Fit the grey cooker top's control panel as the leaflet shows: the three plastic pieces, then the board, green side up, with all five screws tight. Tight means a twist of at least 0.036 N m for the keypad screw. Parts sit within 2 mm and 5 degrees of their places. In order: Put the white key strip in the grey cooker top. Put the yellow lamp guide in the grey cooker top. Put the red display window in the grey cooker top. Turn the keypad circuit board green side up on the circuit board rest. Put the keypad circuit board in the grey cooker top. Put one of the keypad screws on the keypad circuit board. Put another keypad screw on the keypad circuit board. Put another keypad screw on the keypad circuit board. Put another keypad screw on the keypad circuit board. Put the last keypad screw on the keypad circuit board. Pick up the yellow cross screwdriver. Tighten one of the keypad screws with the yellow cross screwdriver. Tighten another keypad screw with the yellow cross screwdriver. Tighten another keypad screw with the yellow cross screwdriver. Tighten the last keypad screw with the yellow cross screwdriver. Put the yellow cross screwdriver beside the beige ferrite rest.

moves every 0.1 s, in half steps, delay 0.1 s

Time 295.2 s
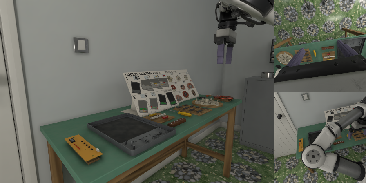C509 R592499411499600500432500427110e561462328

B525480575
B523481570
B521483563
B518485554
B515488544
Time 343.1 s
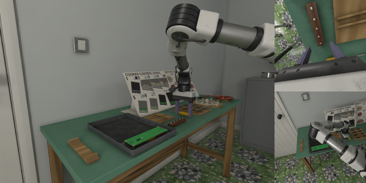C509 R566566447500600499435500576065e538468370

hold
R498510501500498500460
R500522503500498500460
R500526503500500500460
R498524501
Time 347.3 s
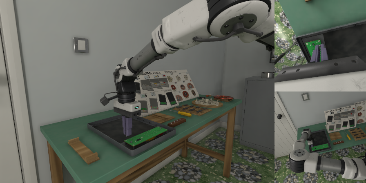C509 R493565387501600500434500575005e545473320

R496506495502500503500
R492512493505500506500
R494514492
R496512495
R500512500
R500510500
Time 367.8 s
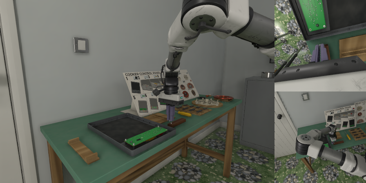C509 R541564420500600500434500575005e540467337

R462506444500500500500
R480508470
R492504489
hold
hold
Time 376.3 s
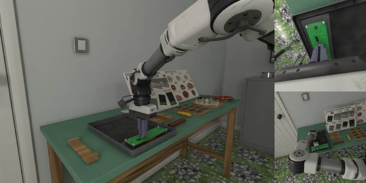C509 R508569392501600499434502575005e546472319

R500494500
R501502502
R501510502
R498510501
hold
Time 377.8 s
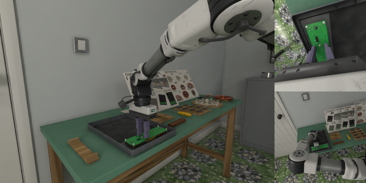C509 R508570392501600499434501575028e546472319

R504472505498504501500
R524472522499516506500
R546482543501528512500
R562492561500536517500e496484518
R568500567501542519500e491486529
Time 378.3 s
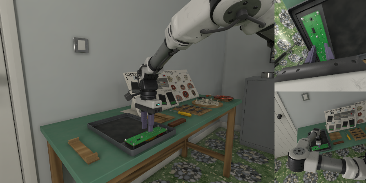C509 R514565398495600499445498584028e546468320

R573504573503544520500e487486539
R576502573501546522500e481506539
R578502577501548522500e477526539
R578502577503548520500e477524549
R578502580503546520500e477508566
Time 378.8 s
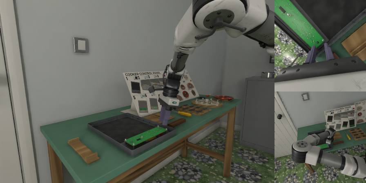C509 R534565417477597507484489598028e542468329

R579500578501546522500
R579500578501546522500
R578500580503546520500
R579500578501548519500
R579500578501548522500e495506605
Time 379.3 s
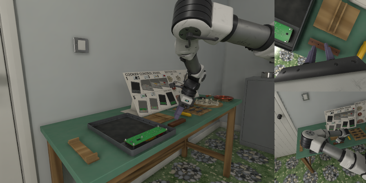C509 R554565437465591521528488595028e537470350

R579500578501546522500e501504610
R580500580503546520500e508506610
R579500578503546520500e516508607
R576500573501544519500e520506599
R558498556501534514500e520504575
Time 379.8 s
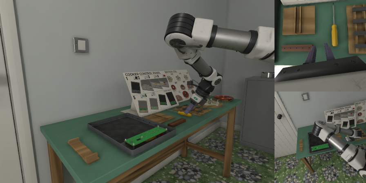C509 R576565457461584538566496575028e539472378

R538500539501522509500e516502550
R519500519501510504500e506502522
R506498505501504502500
R500498500
hold
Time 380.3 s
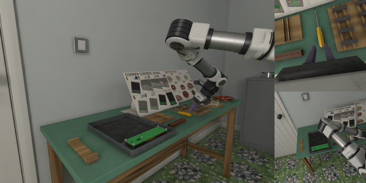C509 R583564464462581544576500565028e542472390

R498502501
R496506508
R493512515
R491522519
R491530519
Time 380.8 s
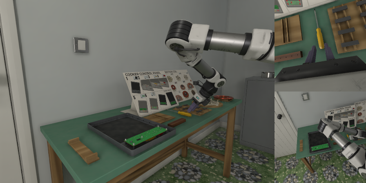C509 R582566466462581544576500565028e542474390

R492530513
R495522506
R498514501
hold
hold
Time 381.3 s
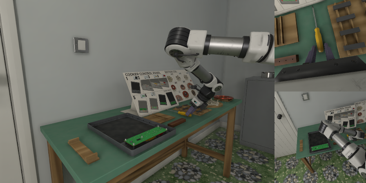C509 R581572468462581544576500565028e542479393

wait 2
R500502500
R500506500
R500508500
R500508500
R500510500
R500510500e500500503
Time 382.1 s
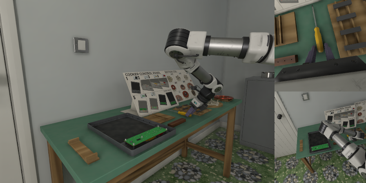C509 R581573468462581544576500565028e541480393

R500500500
hold
hold
hold
hold
hold
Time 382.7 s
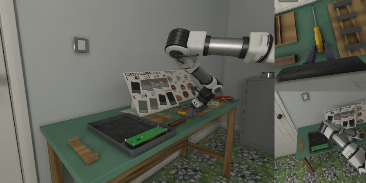C509 R581574468462581544576500565028e542480393

R500500500500500500472
hold
hold
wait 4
R500490500497504502500
R501476502493508508500
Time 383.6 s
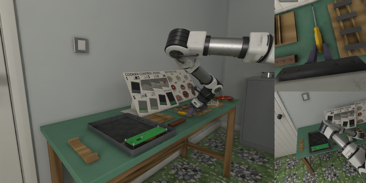C509 R581574468462581544576500565021e542480393

R502450503483522517500
R504424505472538530500e521434512
R501410504461552541500e516450505
R501410504451560548500e514472509
R500418503443566551500e509490513
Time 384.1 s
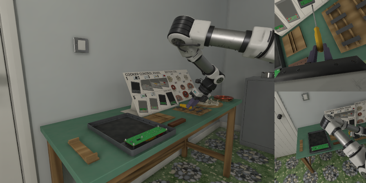C509 R581559469456580540587527542021e545468395

R500424503438568550500e511492519
R498434501434566548500e513494525
R498442501433564547500e527470530
R498452501431564545500e528472532
R498458501429564542500e530470530
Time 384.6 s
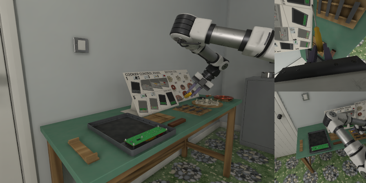C509 R580541470440575528567566466021e549464400

R497468500427560539500e535466531
R498476497424558538500
R498484497422556535500
R499490498422552532500
R499494498434542525500
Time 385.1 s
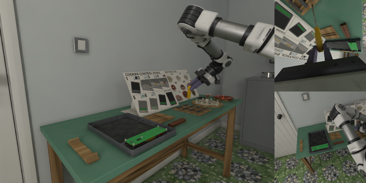C509 R580533469426565517510536407021e559454408

R499496498453530517500
R499498498474516509500
hold
R500500500498502501500
hold
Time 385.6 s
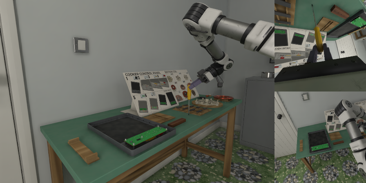C509 R579532469420559512485500401021e565451413

R500500500500500500509
R500504500
R500508500
R500510500499500496500e486516498
R501510502498500487509e468530486
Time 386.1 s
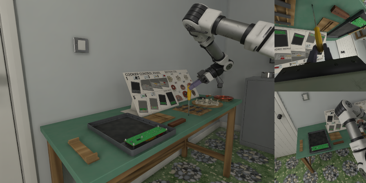C509 R579533469420559512484499401021e565452413

R500510500497500475500e455532469
R500508500496500461500
R502510499495500452509
R503510500493500450500
R504508499493502450500
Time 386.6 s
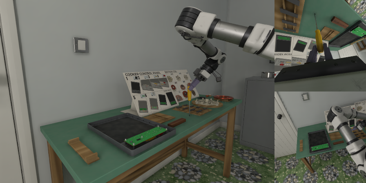C509 R580535469440580509485500401022e554458404

R504508499493502450500
R503508500493500450500
R503508500493500450500
R503508500493500450500
R503508500493500450500
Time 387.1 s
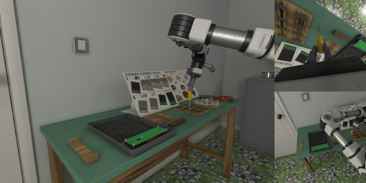C509 R580536469479598503484499401022e544467392

R501508502493500450500
R501508502493500450500
R502512499494500458500
R503520500496500468497
R504526499499500481496
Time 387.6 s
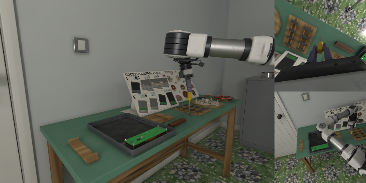C509 R581538469520598496484499401021e539481386

R504532499498500494509
R502532499500500510500
R500532500503498528497
R497520500506500535500
R497516500505500534500
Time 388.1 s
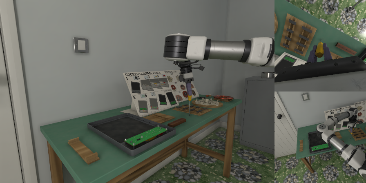C509 R581544469514599497484499401020e538484386

R498504501503500525500
hold
hold
hold
R496500501500500500496
R493502500500500500509
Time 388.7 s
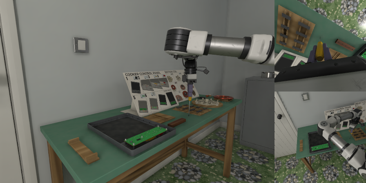C509 R581545469500600500484500401019e540479388

R491502501
R491502501
hold
hold
hold
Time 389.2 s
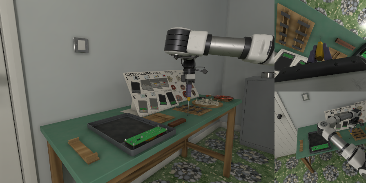C509 R579545469501600500484500401019e540479388

hold
hold
R497504500
R493504500
R491506501
R491506501
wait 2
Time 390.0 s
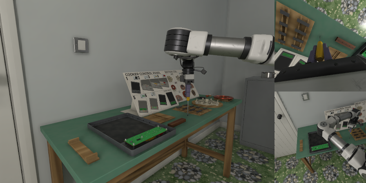C509 R578545469501600500484500401019e539479387

hold
R500488500500500500490
R500470500
R500448500500498500500
R496436495500492500500
R484434482500472500500
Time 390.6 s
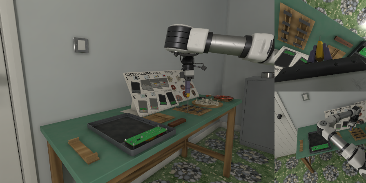C509 R578538469500600500485500401019e540476387

R471440467498448501500
R455462451498420501500
R446486443500402500500
R440500438499394498500
R438500436499392498500
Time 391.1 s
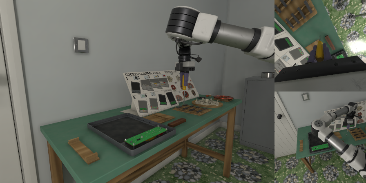C509 R567528459500600500546500411019e539467374

R438500436497392500500
R438500436498392501500e500496426
R438500436498392501500e499512427
R438500436498392501500e504502428
R438500436498392501500
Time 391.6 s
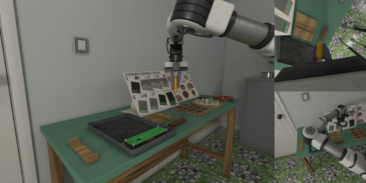C509 R551528442500600500599499488019e539465354

R440500438498392501500e509502431
R438500436500392500500e509514434
R438500436500392500500e514502438
R438498436498392501500
R440498438498392501500e518496447
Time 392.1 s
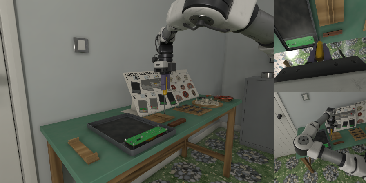C509 R535528426500600500566500575019e541465337

R438500436500392500500e516512447
R438500436500392500500e517506453
R438500436498392501500
R440500438498392501500e520488466
R437498437500392500500e513512463
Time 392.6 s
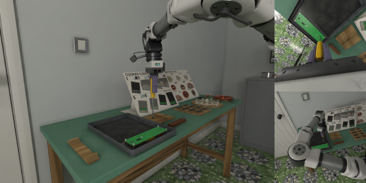C509 R519528409500600500475500597019e546464324

R438500436500392500500e512514466
R438500436500392500500
R438498436497392500500
R440498438500392500500
R442504441500398500500
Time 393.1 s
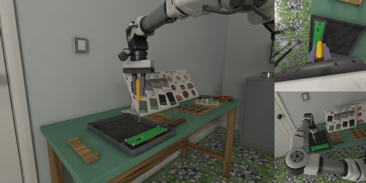C509 R503528393500600499406501534019e550463316

R452520451500416500500
R465534466498440501500
R481540481498468501500
R492534493e495518496
R499518498e496516495
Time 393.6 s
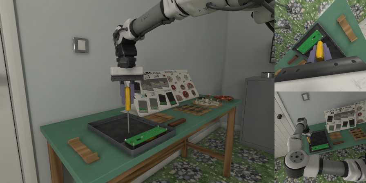C509 R493535384500600499402500479019e551463315

R501508502500500500500
R500500500
hold
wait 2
R489504513
R481510521
